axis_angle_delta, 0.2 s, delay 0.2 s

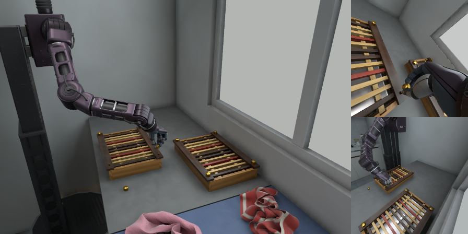R 345 -494 106, 0 0 -100, 92 40 0, 11, tips 12 30 105, 18 55 105, 3 53 104, -8 34 56, -18 33 50. Base. Camera -52 -1330 614, 47 80 -38, 86 -51 -1

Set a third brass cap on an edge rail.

position: 0.1 -0.9 -1.0; rotation: -0.07 0.03 -1.00 0.7; gripper: 0.0; thumb: 0.0 1.0 -0.3; index: 0.0 -0.4 -0.1; middle: 0.1 -0.4 -0.2; ring: 0.0 0.0 0.0; little: 0.0 0.0 0.0
base: 0.0 0.0 0.0
